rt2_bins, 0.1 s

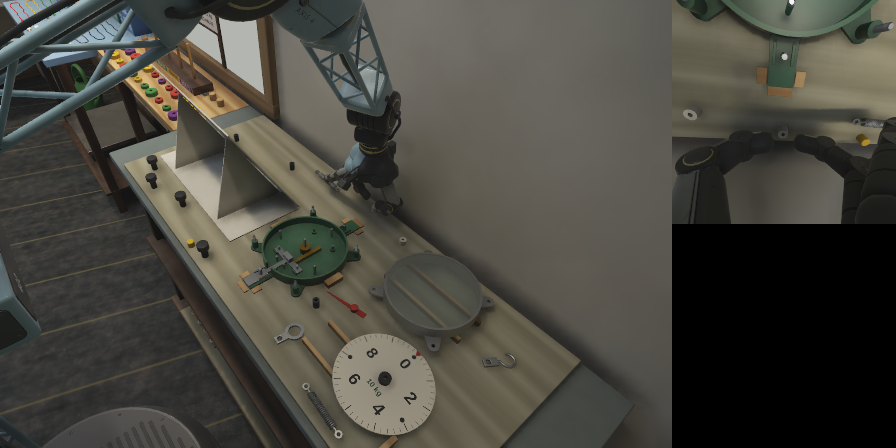R 838 -23 49, 17 9 -98, -5 100 8, 23, tips 0 -25 158, 30 125 157, 0 22 161, -30 122 159. Camera 268 -574 722, 46 56 -69, 78 -63 1

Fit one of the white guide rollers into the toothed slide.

0 131 128 127 128 128 136 216 128 128 128 128 128 128 128 128 128 128 128 128
